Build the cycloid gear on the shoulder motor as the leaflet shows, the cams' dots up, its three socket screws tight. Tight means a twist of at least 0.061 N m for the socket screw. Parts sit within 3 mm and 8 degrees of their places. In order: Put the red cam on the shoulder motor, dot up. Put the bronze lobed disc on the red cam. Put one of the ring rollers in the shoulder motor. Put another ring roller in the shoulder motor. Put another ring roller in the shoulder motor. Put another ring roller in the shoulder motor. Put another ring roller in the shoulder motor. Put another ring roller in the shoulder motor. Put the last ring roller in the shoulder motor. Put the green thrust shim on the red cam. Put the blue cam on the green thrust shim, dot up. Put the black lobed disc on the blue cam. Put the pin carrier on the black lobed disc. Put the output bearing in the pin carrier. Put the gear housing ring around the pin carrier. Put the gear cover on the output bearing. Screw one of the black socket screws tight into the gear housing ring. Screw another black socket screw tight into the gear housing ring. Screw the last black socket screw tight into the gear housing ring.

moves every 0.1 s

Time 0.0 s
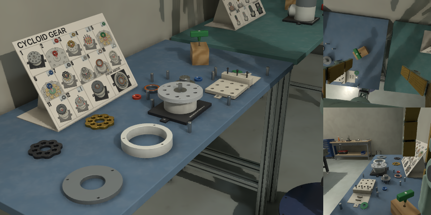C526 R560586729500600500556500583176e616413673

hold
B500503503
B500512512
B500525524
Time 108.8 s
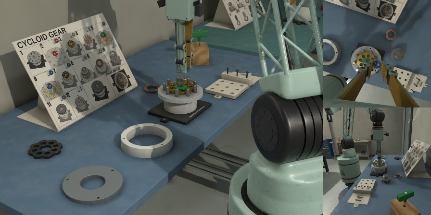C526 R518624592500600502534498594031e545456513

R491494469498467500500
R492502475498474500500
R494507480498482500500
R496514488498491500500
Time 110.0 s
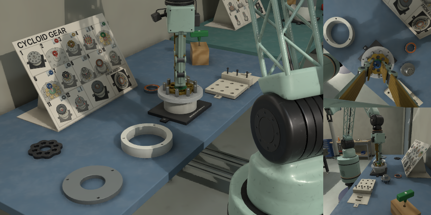C526 R515631581500600500495500600031e542455510

R500510500
R500506500
R500502500
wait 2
R500500500500500500511
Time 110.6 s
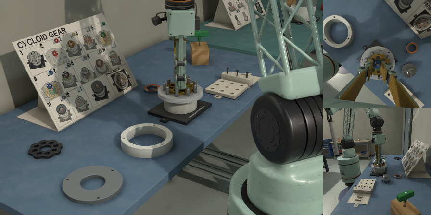C526 R515633581500600500495500600031e542456512

hold
hold
hold
R499495500
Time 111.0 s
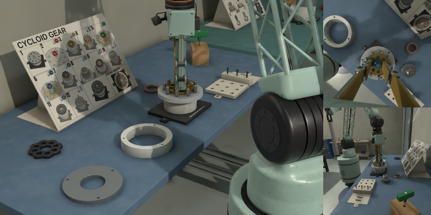C526 R515633581500600500495500600042e542456512

R498486499
R488481492500500500540
R472484482500500500540
R458492474500500500540
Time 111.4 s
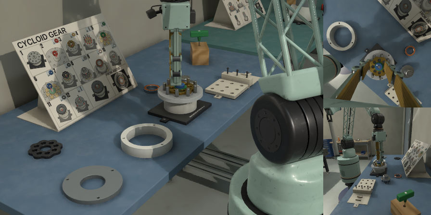C526 R509627577500600501496499600065e541453505

R452503469499500500540
R448511467499500500535
R447513466
R447512465
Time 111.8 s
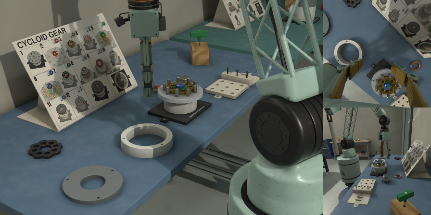C526 R487629563502600501496499600114e529454500

R447513465
R448513465
R448513466
R447513466
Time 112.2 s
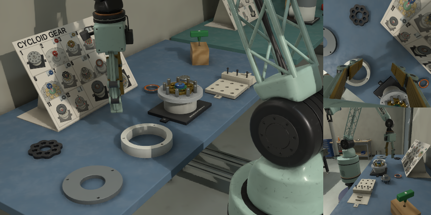C526 R464635548503600502496499600114e514457496

R447512466
R447512466
R447513466
R448513467
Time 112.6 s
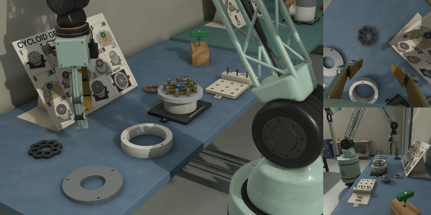C526 R441640533503600502496499600114e499462491

R450512468
R456512471
R464514477
R477516485
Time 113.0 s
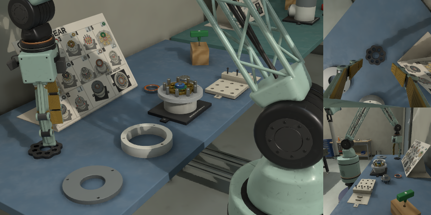C526 R422645521503600501496499600114e485468486

R487516492
R495512497
hold
R501501500
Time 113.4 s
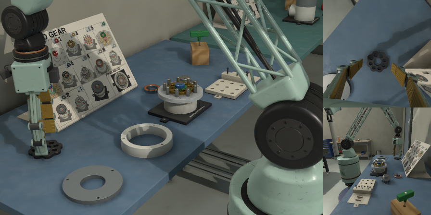C526 R418650518501600500496500600114e481471486

hold
hold
hold
R497505501
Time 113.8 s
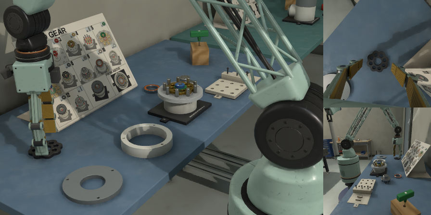C526 R419650518500600500496500600114e481471487

R494510501500501501500
R495512501
R498509500500501500469
R499505500
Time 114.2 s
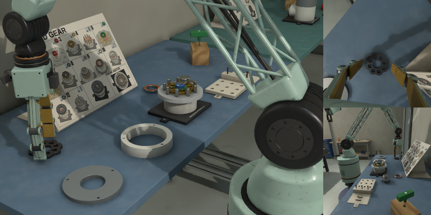C526 R417654519500600500497500600113e478474488

hold
hold
hold
hold
R501499501
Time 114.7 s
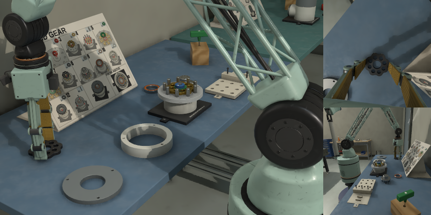C526 R417655519500600500497500600091e478474488

R504492503
R510484506
R525480515500501500500
R538481524500503500500
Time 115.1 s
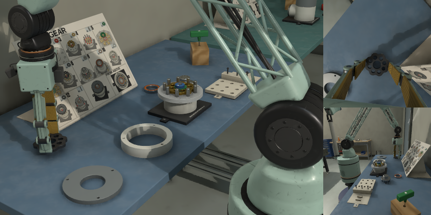C526 R422649522500600500497500600091e484470489

R547482530500504500500
R551482532500503499500
R552483532500503498500
R552483532501504497500
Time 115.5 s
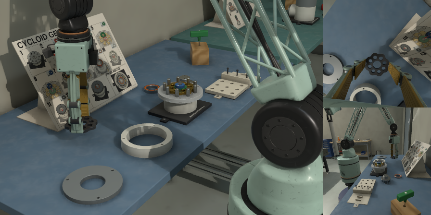C526 R444642536498600499503501600091e501462494

R552483533501504497500
R552483533501503497500
R551483533501503497500
R552483533501503497500
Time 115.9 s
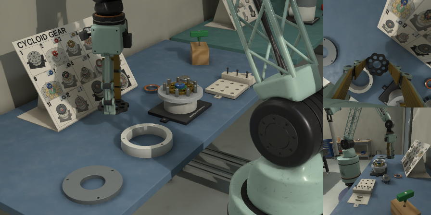C526 R466635550498600499508501600091e517457498

R553483533501504497500
R552483532501504498500
R552483532502503497500
R552483533501503497500
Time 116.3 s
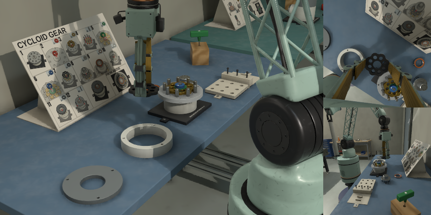C526 R489627564497600499513501599091e532453500

R551484533501503497500
R549487531501503497500
R541496526502503497500
R532506521501502497500
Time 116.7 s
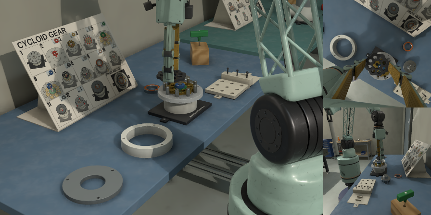C526 R510623577498600499518501598091e543452504

R518513513501501497500
R507513505
R501509501
hold
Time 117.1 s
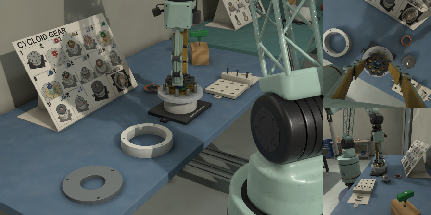C526 R515628581500600500519500598091e543454509

hold
hold
R499503500500501500500
R499506500
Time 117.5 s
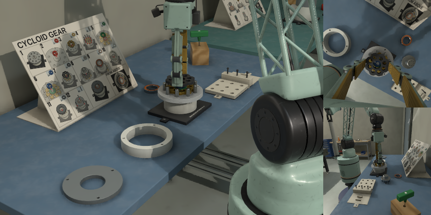C526 R515628581500600500519500598091e543455509

R499507500500501500500
R500506500500501500510
R500504500500500501508
hold
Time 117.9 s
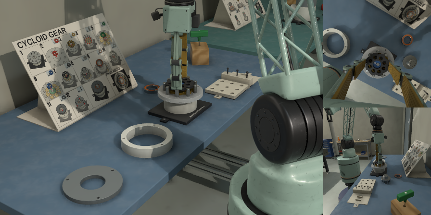C526 R515631581500600500520500598098e542455510

R500502500500500500500
hold
hold
hold
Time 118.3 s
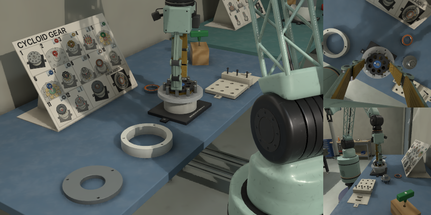C526 R515631581500600500520500598100e542455510

R500502500
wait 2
R501497506500500500460
R503493516
R505491532
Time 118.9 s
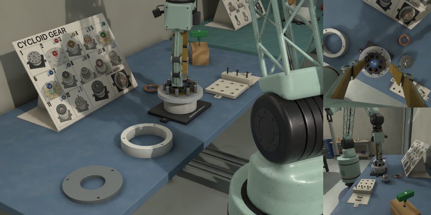C526 R516629586500600501520500598095e543456511

R506492546
R508493556
R509493560
R509499559
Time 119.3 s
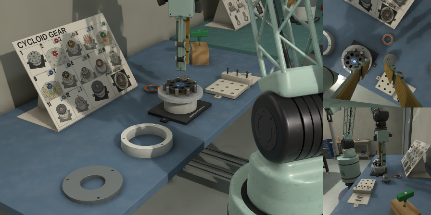C526 R519625610500600499520501598060e544462524

R508508554
R505521539
R503529523
R502526510
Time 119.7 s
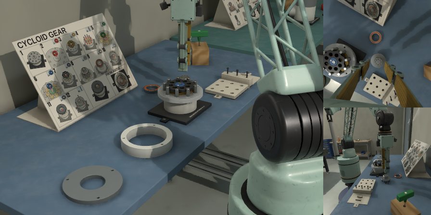C526 R521635625500600498520502598060e544472539

R501518503
R500508500
R500503500
hold
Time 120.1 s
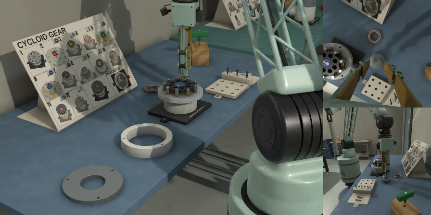C526 R521638625500600500520500598060e543474541

hold
R500509500
R500519500
R500522500
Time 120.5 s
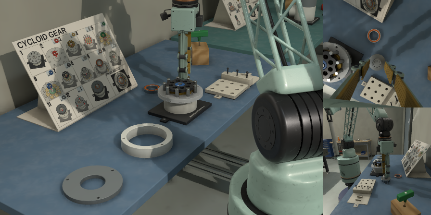C526 R521644625500600500520500598060e542475543

R500516500500500500460
R500508500500500500460
R500502500500500500460
R500499499500500500460
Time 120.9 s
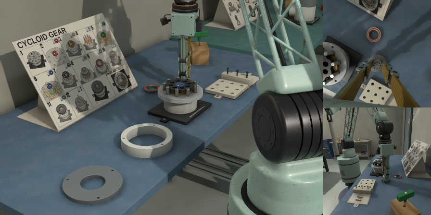C526 R521647625500600500520500598039e542478545

R500500500500500500461
hold
R500498500
R500490500
R500478500
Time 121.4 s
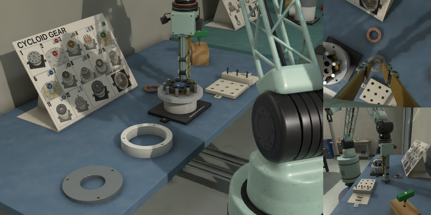C526 R521644625500600500520500598039e542477545

R500460498
R499448495
R498446481500497500500
R495454466500493500500
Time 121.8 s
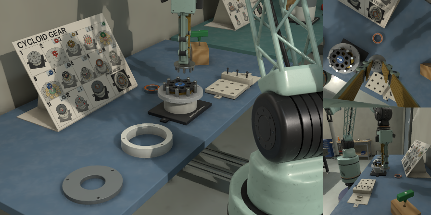C526 R520624619500600501517499599039e545467532

R493468451500491500500
R492482443499489499500
R492490441498489499500
R493492444497490500500
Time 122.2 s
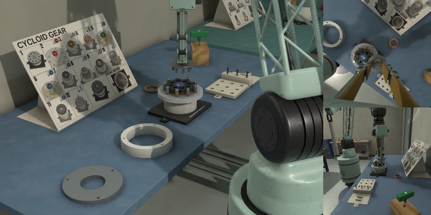C526 R517616595500600503501497600039e546455511

R494497453497491500500
R495504465497492500500
R497510480
R499512491
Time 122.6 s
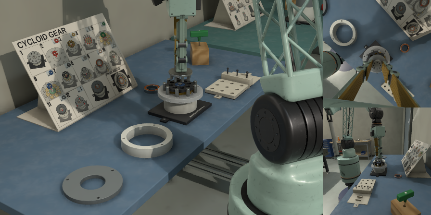C526 R516619582500600501493499600039e546451502

R500508497
hold
hold
hold
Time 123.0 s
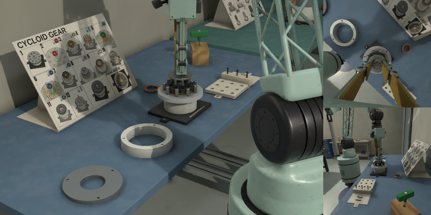C526 R516620581500600500493500600039e545452504

R499503500
R499508500
R500511500
R500511500
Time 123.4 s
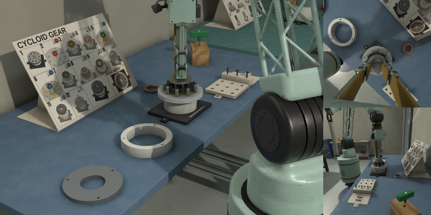C526 R515625581500600500493500600039e544453506

R500509500
R500506500
R500502500
hold
hold
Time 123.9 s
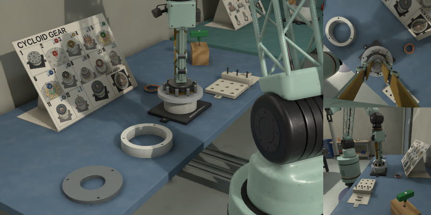C526 R515627581500600500493500600039e543454508

R500498500
hold
hold
R500499500
R500500500500500500511
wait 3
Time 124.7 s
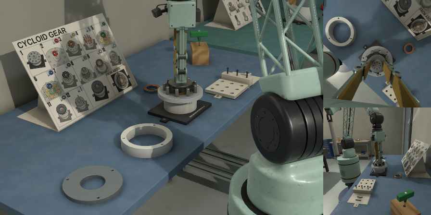C526 R515627581500600500493500600050e543454508

R500497500
R499487501
R495480509500500500532
R485480525
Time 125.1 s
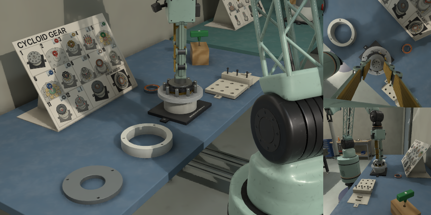C526 R515622583500600501493499600059e544453506

R476489541
R470503551
R468515556
R467521557
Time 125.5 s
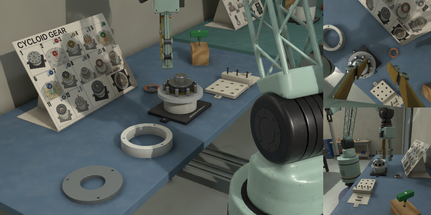C526 R502621603501600499493501600082e537462520

R470524552
R475532542
R483539530
R490542517
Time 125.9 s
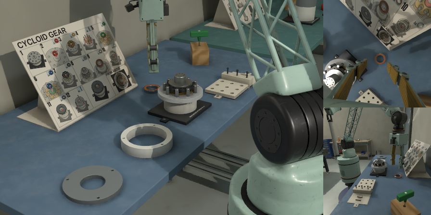C526 R492634621502600497493503600082e527476539

R496539508
R499530502
R500518500
hold
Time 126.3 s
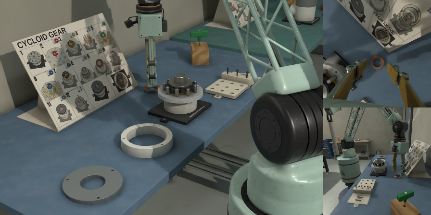C526 R491647623501600499493501600082e524482545

R500502500
hold
hold
R501508500
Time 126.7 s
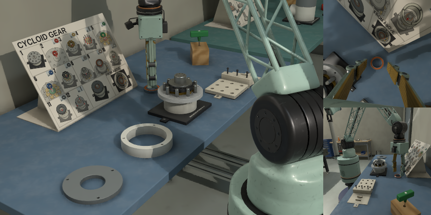C526 R491648623500600500493500600082e524482545

R501515500
R500517501
R500511501500500500460
R500506500500500500460
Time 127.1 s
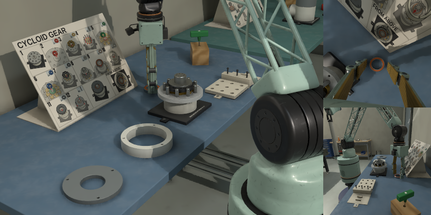C526 R491654624500600500493500600082e523485548

R500502500500500500460
R500500499501500500460
R500500500501500500460
R500500500500500500490
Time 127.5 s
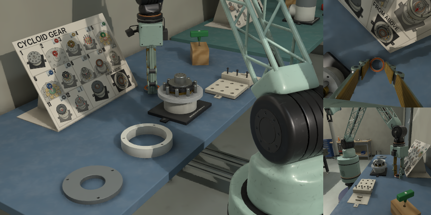C526 R491654623500600500493500600061e523485548

R500498500500500500490
R500490500500500500490
R500477499
R503461496
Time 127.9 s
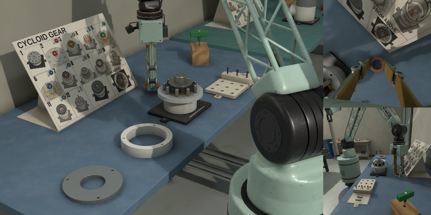C526 R491650623500600500493500600061e524483546

R506449490
R514449476
R521456462
R527465454
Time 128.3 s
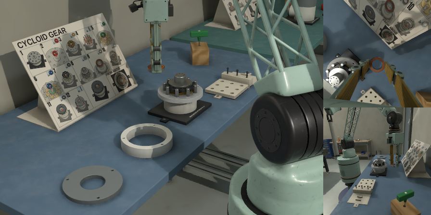C526 R497629614499600502493498600061e532468529

R529472449
R530475448
R529477450
R526488456
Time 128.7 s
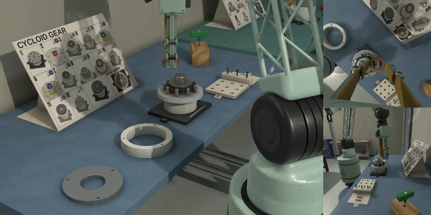C526 R509617592499600503493497600061e543454508

R521500465
R512510480
R505513491
R501511498
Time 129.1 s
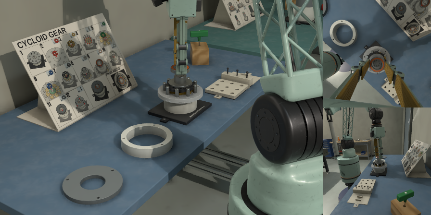C526 R515620581500600501493499600061e546452503

hold
hold
R500504499
R501510499
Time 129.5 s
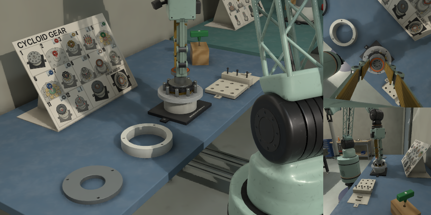C526 R516622581500600500493500600061e545452505

R500514500
R500514500
R500512500
R500508500
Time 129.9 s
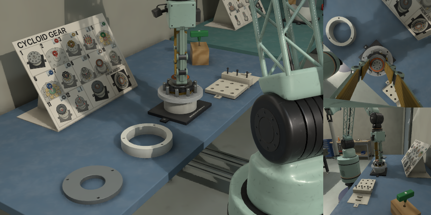C526 R516628581500600500493500600061e543454509

R500504500
hold
hold
R500501500500500500511
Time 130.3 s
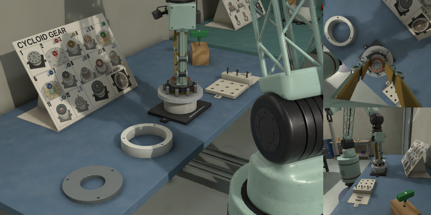C526 R516629581500600500493500600061e543455509

hold
hold
hold
R500494499
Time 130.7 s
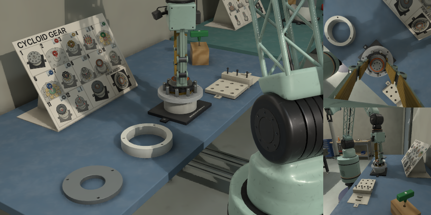C526 R516629581500600500493500600072e543455510

R500485499
R496477490500500500540
R488475476500500500540
R481484461500500500540
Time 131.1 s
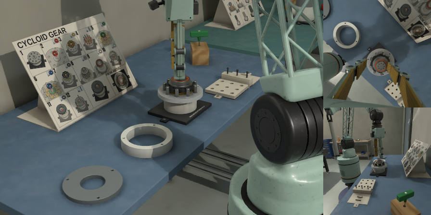C526 R512619574500600501493499600091e545451500

R477502452500500500540
R475515447499499500540
R475519446498499500540
R475519446498500501540
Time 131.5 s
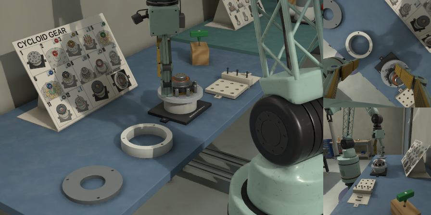C526 R501625551502600502492498600148e540448489

R474520446498500502531
R476522449
R479528455
R484534466
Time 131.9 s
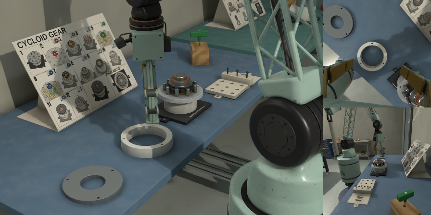C526 R492636530502600503492498600172e532448485

R490536478
R495532489
R498524496
R500514499
